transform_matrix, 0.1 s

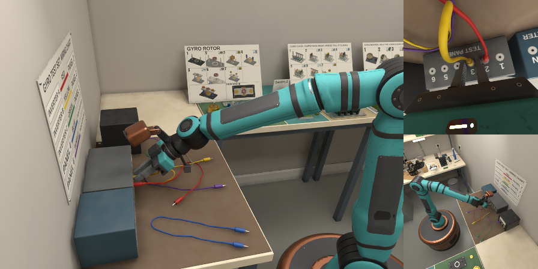R 794 -141 63, 77 17 -62, -21 98 0, 23. Base. Camera 638 603 663, -4 -86 -51, -100 3 4
matrix: -0.602 -0.212 0.770 0.794 -0.127 0.977 0.169 -0.141 -0.788 0.004 -0.615 0.063; gripper: 0.023
base: 0.000 0.000 0.000

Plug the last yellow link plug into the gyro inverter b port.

matrix: -0.601 -0.212 0.771 0.792 -0.127 0.977 0.170 -0.141 -0.789 0.004 -0.614 0.063
